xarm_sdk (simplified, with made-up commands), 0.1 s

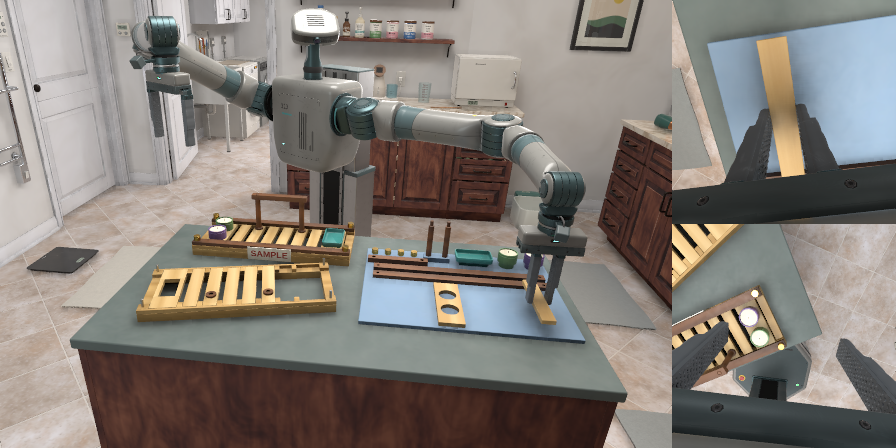R 603 1 318, 0 0 -100, 0 -100 0, 128. L 301 903 52, 0 1 -100, 54 -84 -1, 29. Base. Camera 1325 1126 636, -72 -57 -40, -63 78 2
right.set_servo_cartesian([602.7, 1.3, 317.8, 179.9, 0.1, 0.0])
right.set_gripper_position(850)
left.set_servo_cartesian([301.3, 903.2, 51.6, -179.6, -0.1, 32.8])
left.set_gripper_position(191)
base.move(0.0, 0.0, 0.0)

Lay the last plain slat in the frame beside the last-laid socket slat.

right.set_servo_cartesian([602.9, 1.1, 317.7, 179.9, 0.1, 0.0])
left.set_servo_cartesian([337.8, 843.1, 68.5, -179.9, 0.1, 34.4])
left.set_gripper_position(118)
base.move(0.1, 0.0, 0.0)
